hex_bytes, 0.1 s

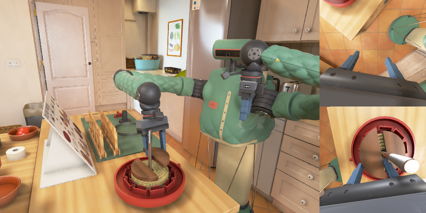R -6 356 646, 15 97 -21, -82 0 -57, 57. L 311 215 668, 0 100 0, 53 0 85, 76. Base. Camera 476, 1 28 96, 100 -2 0

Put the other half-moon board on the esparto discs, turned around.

7EF80183E8077FE7F18188008008008008008004FC800800800
